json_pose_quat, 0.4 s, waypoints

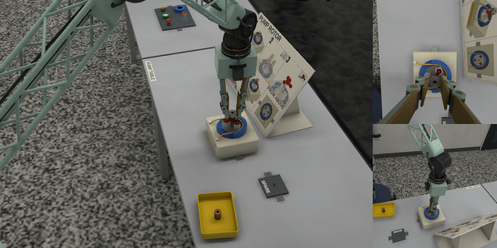R 817 505 146, 0 0 -100, 99 -13 0, 29. Camera 437 -581 1140, 14 72 -68, 97 -22 -3
{"arm": {"position": [0.817, 0.505, 0.146], "rotation": [0.001, -0.752, -0.659, -0.001], "gripper": 0.029}}

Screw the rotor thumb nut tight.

{"arm": {"position": [0.818, 0.505, 0.146], "rotation": [0.001, -0.778, -0.628, -0.001], "gripper": 0.001}}
